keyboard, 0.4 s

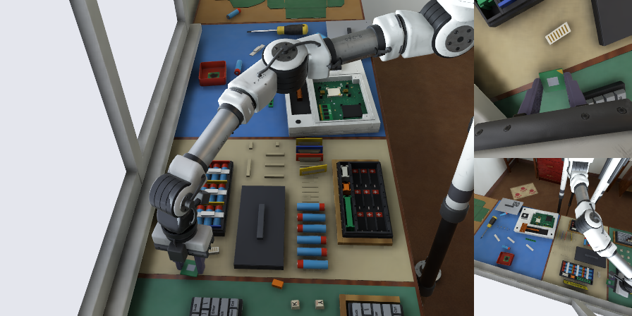R -168 882 596, 1 100 0, 97 0 -26, 36. Base. Camera 1679, -5 69 72, 100 8 0

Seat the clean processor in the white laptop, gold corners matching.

> d22 r60 w40 e14 x36
